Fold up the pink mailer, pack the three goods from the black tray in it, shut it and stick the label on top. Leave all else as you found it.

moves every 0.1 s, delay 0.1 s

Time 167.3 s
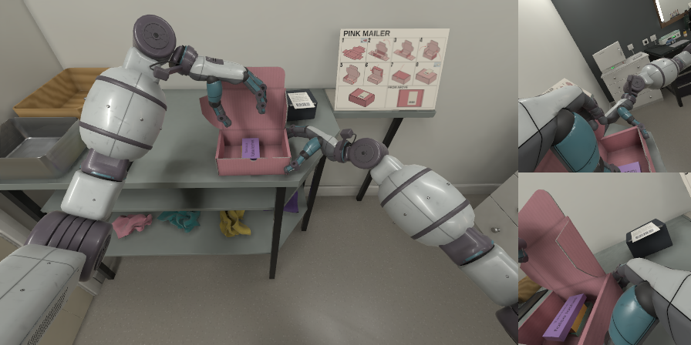C546 R523625395411545498496498600119t521475645i530639646m506636652e627617270 L492581388537593499411536473075t521490653i530395655m506394655e412609304 E500546

L489461509496489484500
L492464517496489484500
Ri501488505m499485503 L495470525496489484500
L498477531497490485500
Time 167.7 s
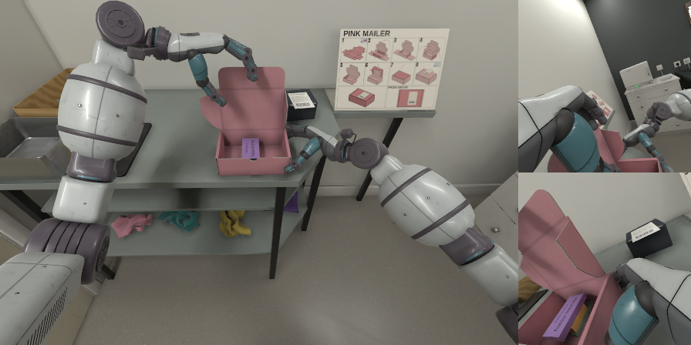C546 R523625395411545498496498600119t521475645i530639646m506636652e627617270 L489564393558581501427553457075t521490653i530395655m506394655e414609305 E500546

L504492534495493490500
L509508533494496494500
L510521529494498498500
L508529524495499499500
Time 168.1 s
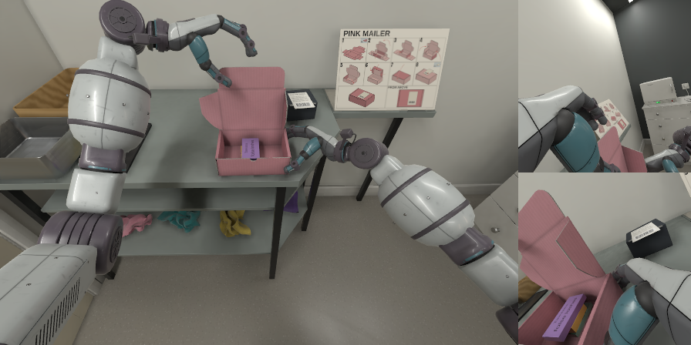C546 R523625395411545498496498600119t521475645i530640646m506636653e627617270 L491562407568573500438558446075t521490653i530395655m506394655e420607309 E500546

L504529516502499500500
L502527508509499500500
L503518501515499501500
L504509497518499501500
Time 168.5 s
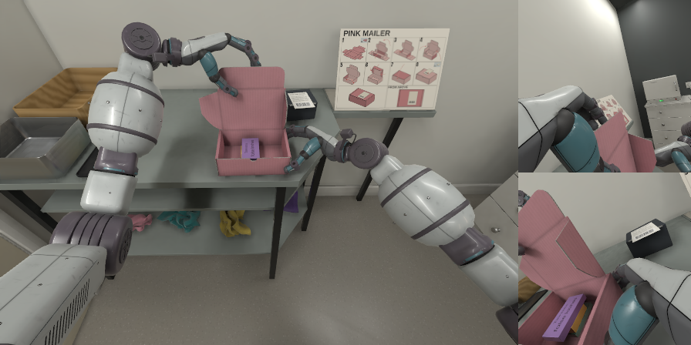C546 R523625395411546498496498600119t521475645i531640646m507636653e627617270 L493573413568573505439561449075t521490653i530395655m506394655e423612306 E500546

L505503495519500501500
Rt499509503i500487505m499485502 L505502495519500500500
L505502495518502500500
L505502494517504499500
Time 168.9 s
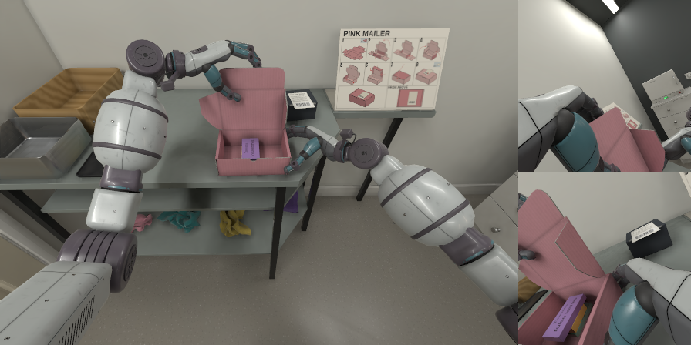C546 R523625395411545498496498600119t521475645i531640647m507636653e627617270 L495575412568569526438572469075t521490653i530394655m506394655e425619301 E500546

L504503493517507498500t500499500e497507493
L502506492517508498500e493506493
L501507492517505499500t497498500e498508491
L503507493518502501500
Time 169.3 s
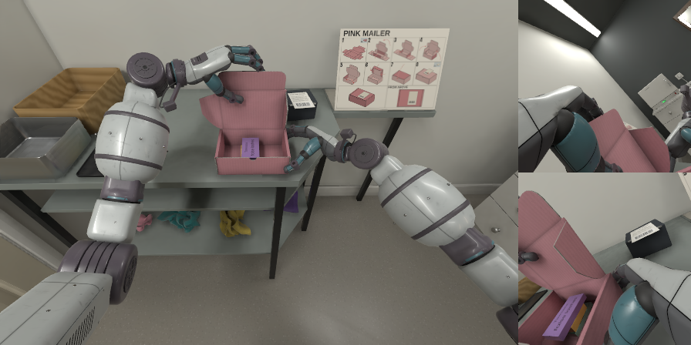C546 R524625395411546498497498600119t522475645i530640647m506636653e627617270 L496575409572560536438578493076t525491653i529393654m506394655e424622297 E500546

L504507493519499503500t494498500
L504507494519497504500t493498500
L505507495519496506500t492499500i502503500
L506506495519496506500t491500500
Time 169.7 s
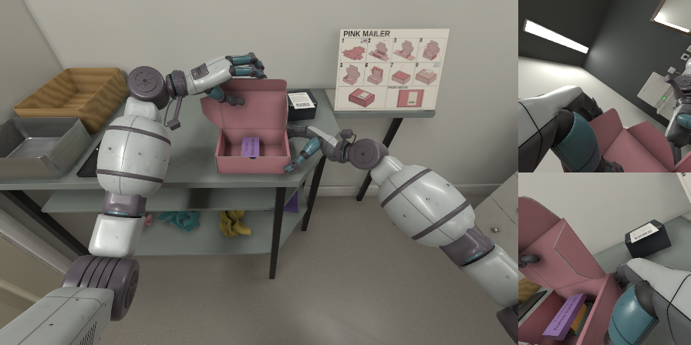C546 R524625395411545499498498600119t523475645i530640646m506636653e627617270 L497577406568550554435575511074t526488653i529393654m506394655e425628291 E500546

L508506495518495506500i502503500
Rt496509503i501485505 L510505496518494506500t491501499e496511486
L511506496518494506500t491502499e489508486
L511507496518494506500t491502499i502501501e496510484
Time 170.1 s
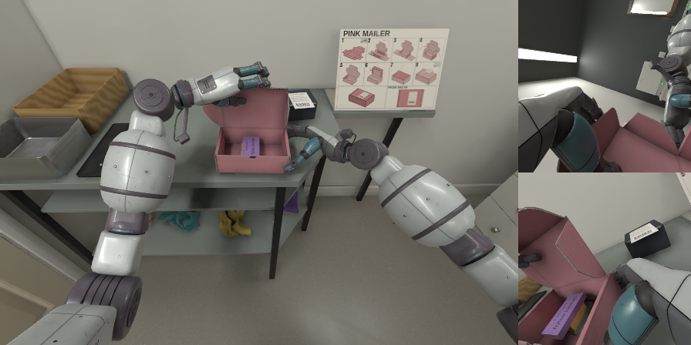C546 R524625395411545499498498600119t523474645i530640647m507635653e627617270 L499578405558539571428565523073t523488654i529395654m506394655e424633284 E500546

L509507497519494504500
Rt496511503i502487505m499486502 L508509497519494502500
L505514497519495500500i502501500e504515478
L503517497517495499500t498500500e494512479
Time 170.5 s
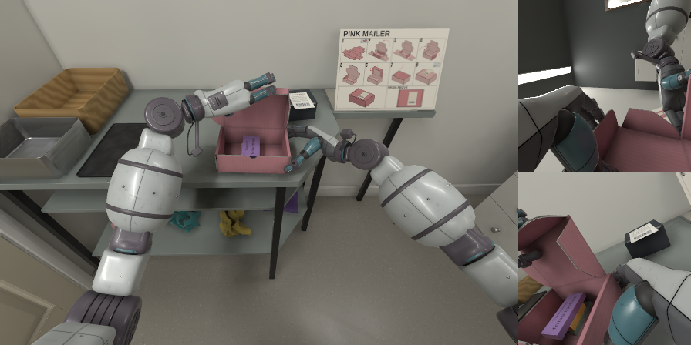C546 R524625395411545499498498600119t522474645i530639647m507635653e627617270 L502580404549520585423555532075t517490653i530395655m506394655e427640275 E500546

L501517499511497499500e495508485
R499501500500499500500 L501514500t502500500
R499501500 L502511500t503501500
L502510500t504501500i501500500
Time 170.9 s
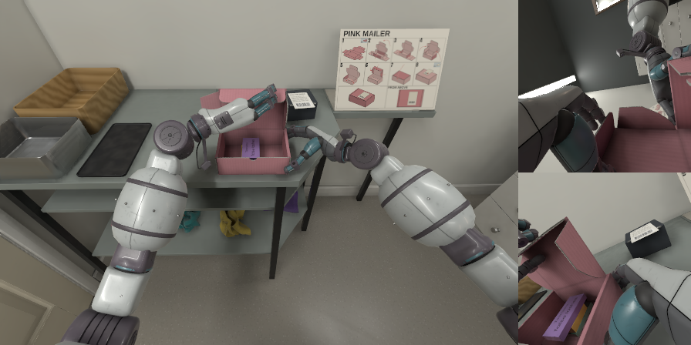C546 R524625395411545499498498600119t521474645i531639647m506635653e627618270 L502585403546507589422552536073t516489653i530395655m506394655e426642270 E500546

L501507501t505502500
R499500500 L499503499
L489494489t504502500
L477485478t502501500
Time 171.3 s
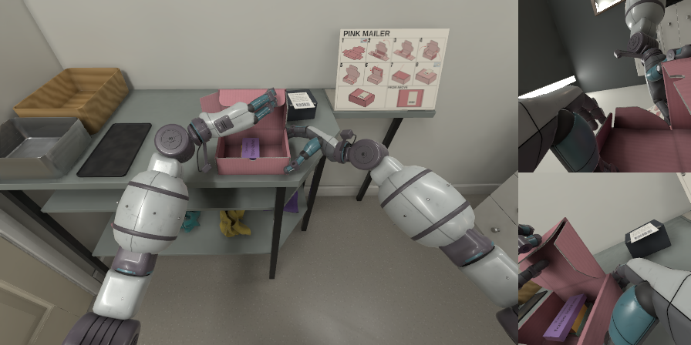C546 R523625395411545499498498600119t521474645i531639647m506635653e626618269 L502586402546507589422552536076t521490653i531393655m506394655e424643269 E500546

L467481473t500499500i500502500
L465484475
L478491485i499501500
L493497496i499500500
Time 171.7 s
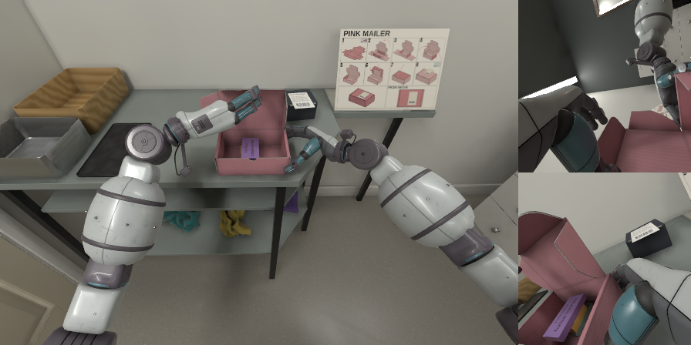C546 R523625395411545498497498600119t521474645i531639647m506635653e627618270 L488579391546508589422551536075t522490653i531395655m506394655e414643263 E500546

hold
hold
L499500500
hold
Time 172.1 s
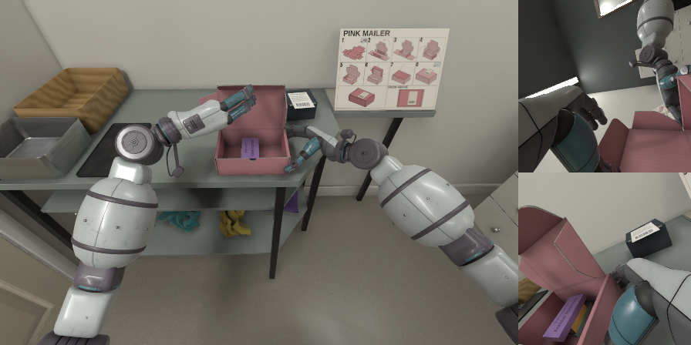C546 R523625395411545498497498600119t521474645i531639647m507635653e626618270 L488579391546508588422551536075t522490653i530395655m506394655e413643262 E500546

R500500499 L499500500
Rt499510503 L499500500
hold
hold
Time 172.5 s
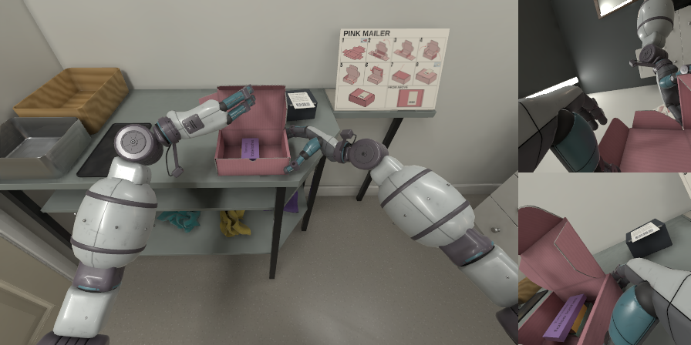C546 R523625395411545498497498600119t521474645i531639647m507635653e627618270 L487578391546508588422551536075t522490653i530395655m506394655e413643262 E500546

hold
L495499496494498495500t500495500i500503500m500504500
L489497492487496491500t500492500i500507500m500507500
L486496491485496490500t500489500i500510500m500510500
L486496492485496490500t500489500i500511500m500511500
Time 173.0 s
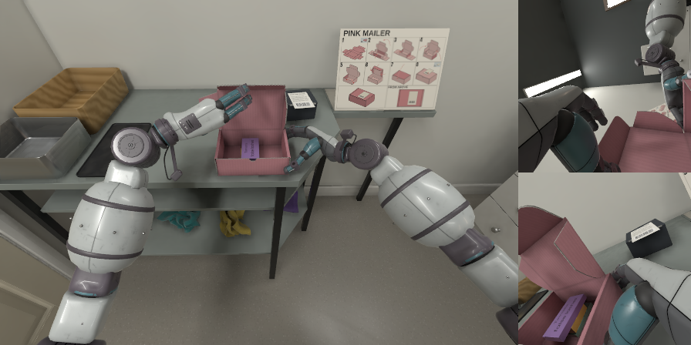C546 R523625395411545498497498600119t521474645i531639647m507635653e626618269 L484578389544515589426562526064t522484653i530399655m506399655e410643259 E500546

L486497492485496489500t500490500i500511500m500511500
L486497493485495489500t500497500i500503500m500501500
L486498494485495490500t500503500i500501500m500501500
L486498494485495490500t500501500i500502500m500502500
